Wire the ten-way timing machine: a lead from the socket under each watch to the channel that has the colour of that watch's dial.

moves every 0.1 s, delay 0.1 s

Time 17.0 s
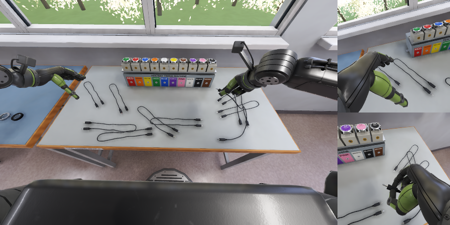C555 R558588339457590510567524570001t518534606i519555608m507545562r490543556l478542551e627540271 L401587347540590515515509402096t515512623i521394624m504394625r487393622l472396602e367551241 E501556

R481502527495517503500t501513492i503485489
R481506527496518504500t501508495i503488492
R482512527497517504500t501509495i503487492
R483518528497517504500t501511494i503486491
R484525528497517505500t501512493i504484489
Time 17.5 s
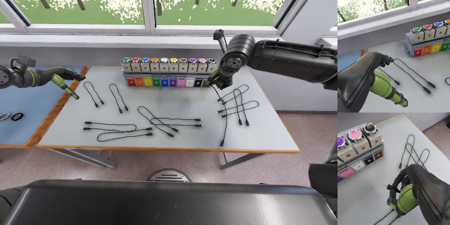C555 R547592355455588517583535544001t519534606i519555608m507545562r490543556l478542551e613538291 L401588347541590515515509402096t515512623i521394624m504394625r487393622l472396602e368551241 E501556

R485529527497517505500t501511494i503486491e472513525
R486535526498517505500t501512493i504484489e471514523
R487538525498517505500
R489542523498516505500
R491542521499515505500
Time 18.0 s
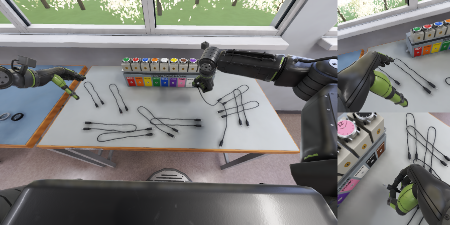C555 R539611370454585526589544514001t519534606i519555608m507545562r490543556l478542551e598546304 L401588347541590514515509402096t515512623i521394624m504394625r487393622l472396602e368551241 E501556

R494539520500512504500
R497532518500509503500
R499520514500506502500
R500510509
R501504504t501510494i503486490
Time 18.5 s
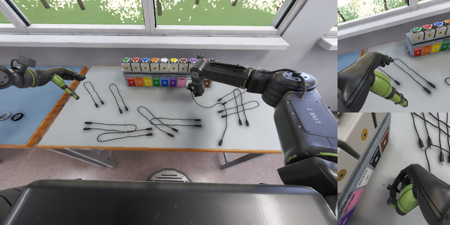C555 R536627380454582533587550497001t519534606i519555608m507545562r490543556l478542551e586558309 L401588347541590515515509402096t515512623i521394624m504394625r487393622l472396602e368551241 E501556

Rt500506497i502490494
Rt500503498i502492495
hold
hold
hold
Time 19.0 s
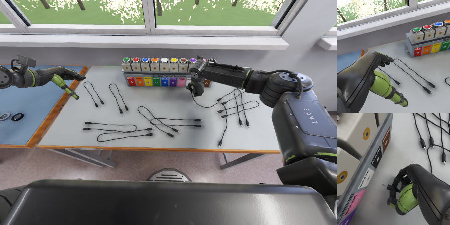C555 R537628381454582533587549498002t519534606i520556608m507545562r490543556l478542551e585559310 L401588347541590515515509402096t515512623i521394624m504394625r487393622l472396602e368551241 E501556

hold
R501498499500501501500
hold
R501498498500500500500
hold
R501499499
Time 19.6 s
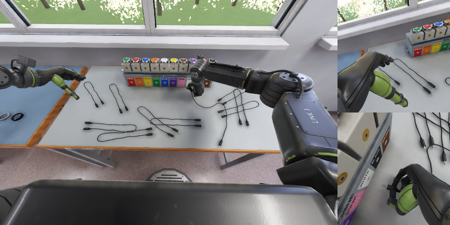C555 R537628380454582534587550497002t519534606i520556608m507545562r490543556l478542551e585559310 L401588347541590515515509402096t515512623i521394624m504394625r487393622l472396602e368551241 E501556

hold
R500500501
R500500504
R500500507500501500500e491499503
R501501511500502500500e489500503
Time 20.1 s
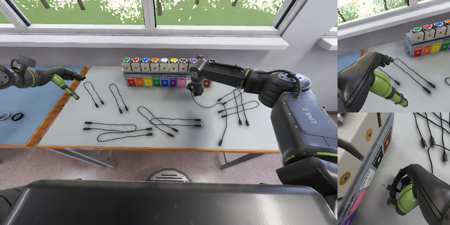C555 R536628381454582533587550497002t519534606i520556608m507545562r490543556l478542551e584559310 L401588347541590515515509402096t515512623i521394624m504394625r487393622l472396602e368551241 E501556

R501502513500503500500e485502504
R501503513
R501500512
R501501509500501500500
R501499507
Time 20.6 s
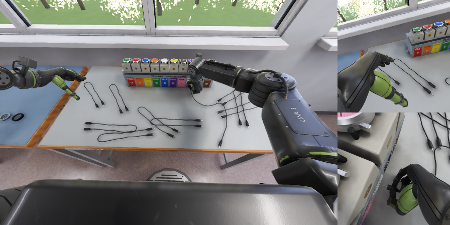C555 R537631389455582534587550494002t519534606i520556608m507545562r490543556l478542551e578561312 L402589347541590515515509402096t515512623i521394624m504394625r487393622l472396602e368551241 E501556

R501499505
R501498504501500500500
R501498504
hold
R501499501t501504497i501490493
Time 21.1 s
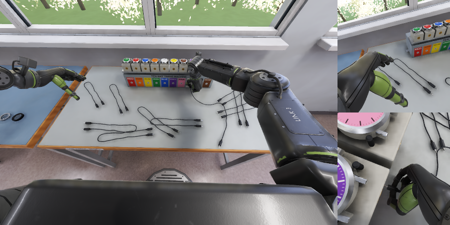C555 R537630392455582535587550494002t518534606i520556608m507545562r490543556l478542551e574561313 L402588347541590515515509402096t515512623i521394624m504394625r487393622l472396602e368551241 E501556

Rt501506497i501488492
Rt502508496i502487491
Rt502510495i502485490
R501498502500501500500t503517490i504480484m500500501
R501499504499502500500t503519488i505479483
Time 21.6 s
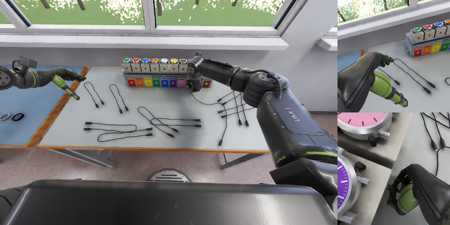C555 R537631392455582535587550494001t518534606i519555607m507545562r490543556l478542551e574561313 L402588347541590515515509402096t515512623i521394624m504394625r487393622l472396602e368551241 E501556

R501499505498503500500t503522486i506477481
R501499506498504500500
R501499506498504500500m500500499
R501498506499503501500i506477480
R501498505499503501500
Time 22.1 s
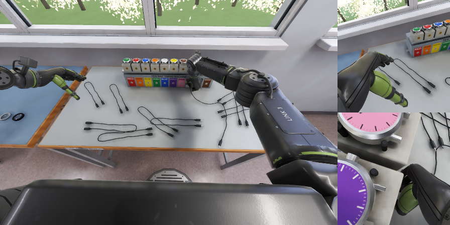C555 R536631395457584535586549487001t517535606i519555607m507545563r490543556l478542551e568562314 L402588347541590515515509402096t515512623i521394624m504394625r487393622l472396602e368551242 E501556

R501498505
hold
R501498505
hold
hold
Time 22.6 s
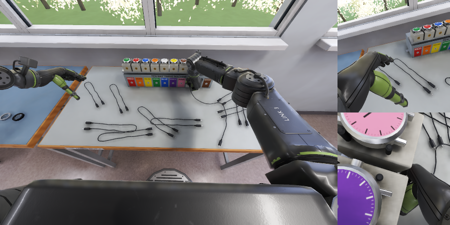C555 R536631395458584535585550485000t516535606i519556607m507545562r490543556l478542551e566563315 L402588347541590515515509402096t515512623i521394624m504394625r487393622l472396602e368551242 E501556

R501498505
hold
R501498506t505521485i506477482
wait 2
R501499498t504517491i504481487
R502499496t501506497i501492496
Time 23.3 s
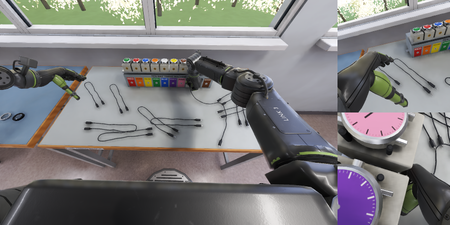C555 R536631396458584535585550485000t515535605i519556608m507545562r490543556l478542551e565563315 L402588347541590515515509402096t515512623i521394624m504394625r487393622l472396602e368551242 E501556

Rt500499500i500501500
R501498497t500497500i500503500
R502495494500498500500t500495500i500504499
R504491489501496500500t501491501i499509499m500499505r500498504l501498504
R508483483502494499500t501494500i499510499m500498507l500499503
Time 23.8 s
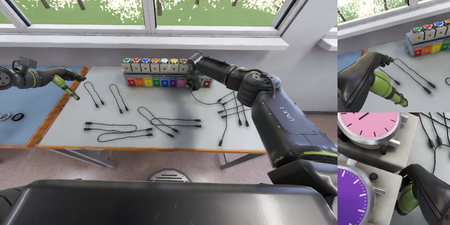C555 R537630393457583535586550486005t516532606i518559608m507545562r490543556l478542551e570562313 L402589347541590514515509402096t515512623i521394624m504394625r487393622l472396602e368551240 E501556

R510475476503492499500t501498500i499506500m500499508r500498507l501498506
R511470469502489500500i500501501m499500507r500500504
R510469465501487500500r500500503l500500503e540480486
R509475464500488499500t501501500i500499500m500500503r500500502l500500502e533482486
R508483467500489499500l500500502
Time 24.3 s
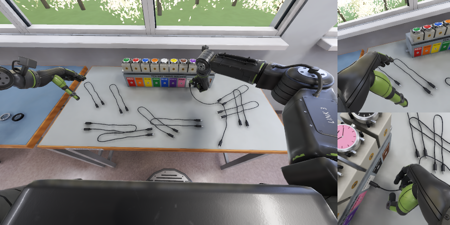C555 R541616378452583530587549504013t517528606i518567608m506544573r490541563l478540557e590554308 L401588347541590515515509402096t515512623i521394624m504394625r487393622l472396602e368551241 E501556

R506491475500492499500r500500502
R505496483499495500500m500500501
R502499491r500500502
Rr500499501
R501499499500500500500
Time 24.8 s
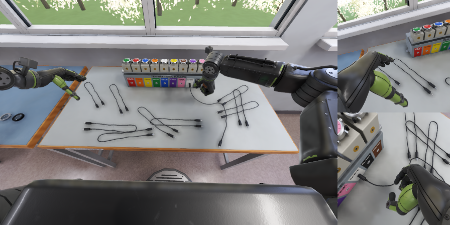C555 R543613369450583525587548513012t518528606i517566608m506544574r490541566l478539559e600551303 L401589347541590515515509402096t515512623i521394624m504394625r487393622l472396602e368551241 E501556

R501499499
B500499500
B501491500
B504477500
B507461500
B509451499
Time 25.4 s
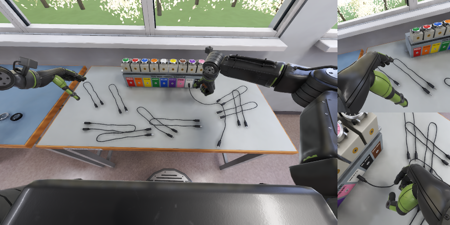C555 R544613369451584525587547513012t518528606i517566608m506544574r490540566l478539559e603551303 L402589347541590515515509402096t515512623i521394624m504394625r487393622l472396602e370551241 E501556

B509448499
B509452500
B507463500
B504479500
hold
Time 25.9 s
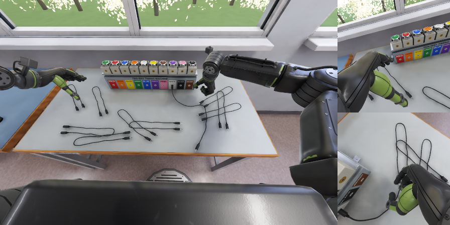C555 R542614368450583525586549513012t518528606i517566608m506544574r490540566l478539559e597551302 L401588347540591514515509402096t515512623i521394624m504394625r487393622l472396602e365551240 E501556

hold
hold
hold
hold
hold
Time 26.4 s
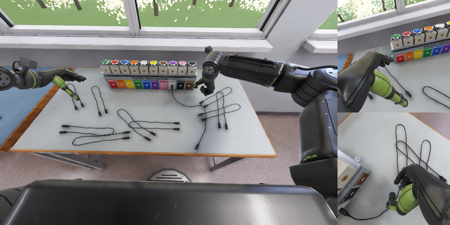C555 R543613369451583525587547513012t518528606i517566608m506544574r490540566l478539559e602551303 L402589347541590515515509402096t515512623i521394624m504394625r487393622l472396602e369551241 E501556

hold
hold
hold
hold
hold
